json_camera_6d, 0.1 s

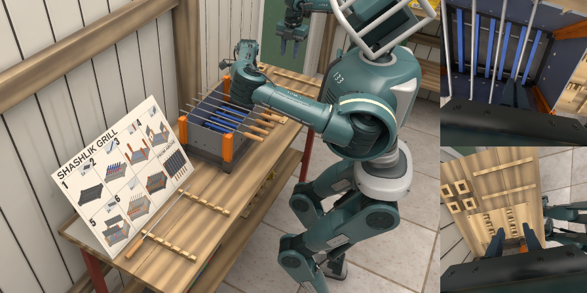R 267 -361 1644, 0 75 66, 86 34 -38, 38. L 87 -164 1525, -1 75 66, 50 -57 65, 4. Base. Camera 1041, 0 -75 -67
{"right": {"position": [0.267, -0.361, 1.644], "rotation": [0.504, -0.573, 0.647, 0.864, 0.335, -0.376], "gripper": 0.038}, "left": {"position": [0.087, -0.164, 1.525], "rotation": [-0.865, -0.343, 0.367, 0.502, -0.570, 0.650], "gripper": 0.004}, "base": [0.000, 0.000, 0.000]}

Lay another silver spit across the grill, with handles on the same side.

{"right": {"position": [0.267, -0.361, 1.644], "rotation": [0.504, -0.573, 0.647, 0.864, 0.335, -0.376], "gripper": 0.038}, "left": {"position": [0.087, -0.163, 1.526], "rotation": [-0.864, -0.341, 0.369, 0.503, -0.569, 0.651], "gripper": 0.000}, "base": [0.000, 0.000, 0.000]}
